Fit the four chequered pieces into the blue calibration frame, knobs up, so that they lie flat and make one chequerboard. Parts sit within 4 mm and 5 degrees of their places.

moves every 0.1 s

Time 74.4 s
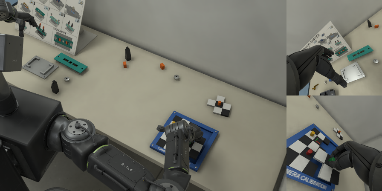C549 R539761420507600497563498578006t513531604i520550605m505548605r491535547l482535542e507694332 L375712526500600500463500407081t513510603i518411604m503410605r489410602l476412586e299688477

R501514499
hold
R499502499
hold
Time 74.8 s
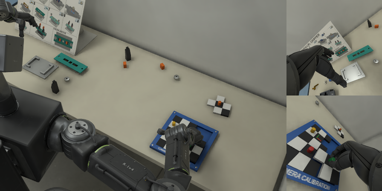C549 R540764420508600497563497577006t513531604i520550605m505548605r491535547l482535542e508696333 L375712526500600500463500407081t513510603i518411604m503410605r489410602l476412586e299688477

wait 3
R499499500
R498499500
hold
hold
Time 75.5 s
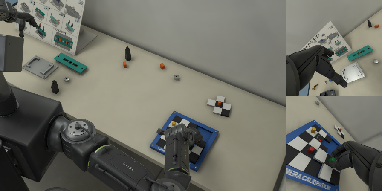C549 R539765420508600497563497577006t513531604i520550605m505548605r491535547l482535542e508696333 L375712526500600500463500407081t513510603i518411604m503410605r489410602l476412586e299688477

hold
R499500499499500500500
R499501499498501499500
R500502499
R499503500t500514495r500501500
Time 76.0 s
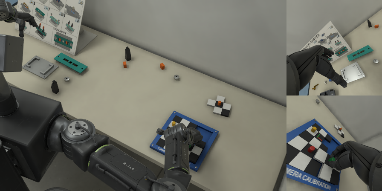C549 R539765420508600495564498577006t513531604i520550605m505548605r491535547l482535542e508696334 L375712526500600500463500407081t513510603i518411604m503410605r489410602l476412586e299688477

R499504500
R499504500
R499504499
R499504499
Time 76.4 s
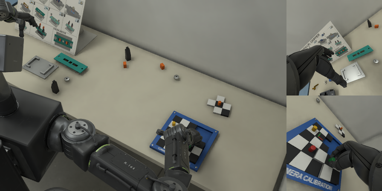C549 R539767420508600495564498577006t512530604i520549605m505548605r491536547l482535542e509696334 L376712526500600500463500407081t513510603i518411604m503410605r489410602l476412586e299688477

hold
hold
hold
hold
R500499499500501500500
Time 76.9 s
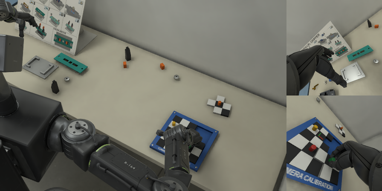C549 R539767420508600495564498577006t512530604i520549605m505549605r491536547l482535542e509696335 L376712526500600500463500407081t513510603i518411604m503410605r489410602l476412586e299688477

R501498499
hold
R501499499500501500500
hold
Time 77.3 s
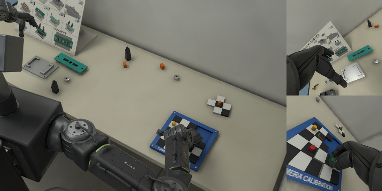C549 R540767420508600495565498576006t512530604i520549605m505548605r491536547l482535542e509696335 L375712526500600500463500407081t513510603i518411604m503410605r489410602l476412586e299688477

R500501499
hold
hold
hold
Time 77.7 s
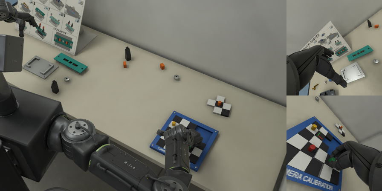C549 R540768420508600495565499576006t512530604i520549605m505548605r491536547l482535542e509696335 L375712526500600500463500407081t513510603i518411604m503410605r489410602l476412586e299688477

R499500499
R499501499
R499502499
R499503499500501500500t501510497i499494498m500494497
R499503499t500503499i500498499m500498499
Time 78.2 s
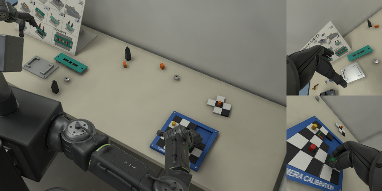C549 R540769420508600495566499576006t513530604i520549605m505548605r491536547l482535542e509696335 L375712526500600500463500407081t513510603i518411604m503410605r489410602l476412586e299688477

R499502499t500499500i500501500m500501500
R499501499t500499500i500502500m500502500
Rt500499500i500502500m500502500
R500497500t500498500i500502500m500502500
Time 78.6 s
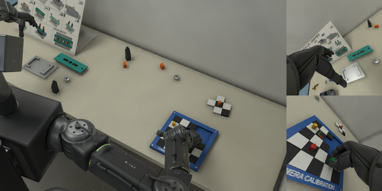C549 R540769420508600495566499575010t512528604i520552605m505551605r491536547l482535542e510696335 L375712526500600500463500407081t513510603i518411604m503410605r489410602l476412586e299688477

R501491502t500495500i500505500m500506500r500499501l500500501
R506479510501501500500r500500503l501498502
R513469520501504501500i500502500m500503500r500498505l500499503
R523465533502506501500r500499503l501498505
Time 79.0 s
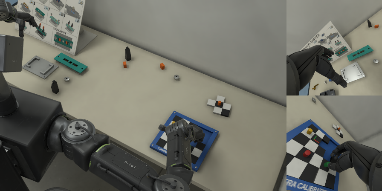C549 R542763423507600495567498574019t512524604i520556605m505556605r491535551l482534545e510696336 L375712526500600500463500407081t513510603i518411604m503410605r489410602l476412586e299688477

R530469544502508501500r500498503
R535478552502509501500r500499503l500500503
R537487556502510502500l500500502
R538494557502510502500
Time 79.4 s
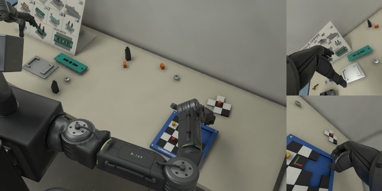C549 R554756440504600496574499567019t512524604i520555605m505555605r491533554l482533549e518698350 L376712526500600500463500407081t513510603i518411604m503410605r489410602l476412586e299688477

R538497557502511501500r500500502
R539498557502511501500l500500501e517504566
R539499557502511501500e511503568
R539500558503511500500e506503571
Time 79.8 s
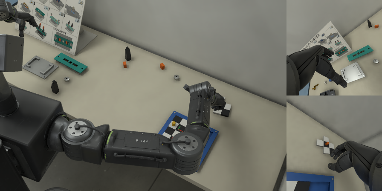C549 R566756458501600498582501558019t512524604i520555605m505555605r491533556l482533550e524699371 L376712526500600500463500407081t513510603i518411604m503410605r489410602l476412586e298688477

R538502556502510500500e501504574
R534509551502509500500
R528517542502508500500
R519519528
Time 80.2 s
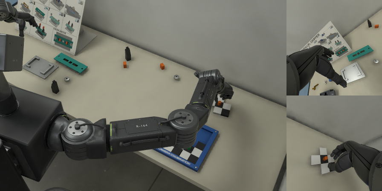C549 R577759474499600499587501549019t512524604i520555605m505555605r491533556l482533550e524701393 L376712526500600500463500407081t513510603i518411604m503410605r489410602l476412586e298688477

R511517515501504499500
hold
R502505501
hold
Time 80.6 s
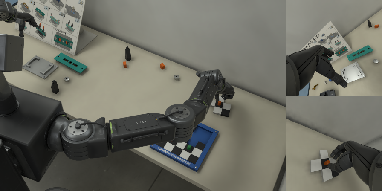C549 R579763477499600500588501547019t512524604i520555605m505555605r491533556l482533550e522704400 L375712526500600500463500407081t513510603i518411604m503410605r489410602l476412586e298688477

hold
hold
hold
R499502499
R499505499
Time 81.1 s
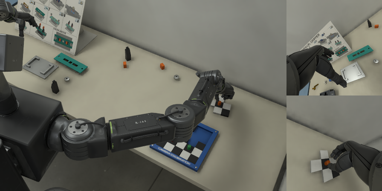C549 R579763477500600500588500547019t512524604i520555605m505555605r491533556l482533550e522704401 L375712526500600500463500407081t513510603i518411604m503410605r489410602l476412586e298688477

R499512499
R499517499
R500517498
R500513498t500502500i500499500m500497500
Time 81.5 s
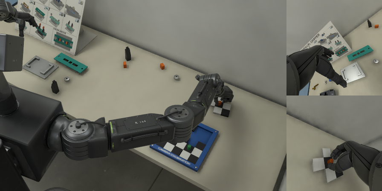C549 R579768477500600500588500547019t512524604i520555605m505555605r491533556l482533550e522706402 L375712526500600500463500407081t513510603i518411604m503410605r489410602l476412586e298688477

R499507499t500504500i500496500m500495500
R499504499t500504500m500495500
Rt500504500i500496500m500495500
Rt500504500i500496500m500495500
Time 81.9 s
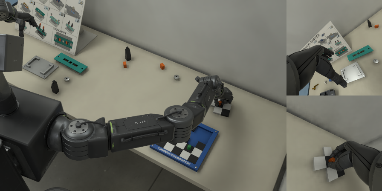C549 R579770477500600500588500547010t513528604i520551605m505550606r491533556l482533550e522707402 L375712526500600500463500407081t513510603i518411604m503410605r489410602l476412586e298688477

Rt500504500i500496500m500494500
R499499500t500499500i500496500m500499499
R499496500t500504498i499499499m500497498
R499492499t501511496i499497498m500495497r500501498l501500498
R499483499t502518494i498495498m499493497r500500497
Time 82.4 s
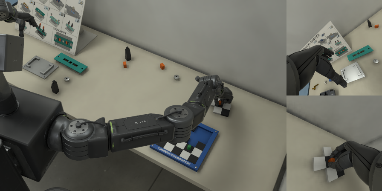C549 R579769477500600500588500547008t513528604i520549605m506548605r491534555l482533550e522707402 L376712526500600500463500407081t513510603i518411604m503410605r489410602l476412586e298688477

R499476499t501515495
R499479499t501513496i499494498r500500498l501500498
R499486499i499492497m500492496r500500498
Rt501514495i499491497r500500498l500500498
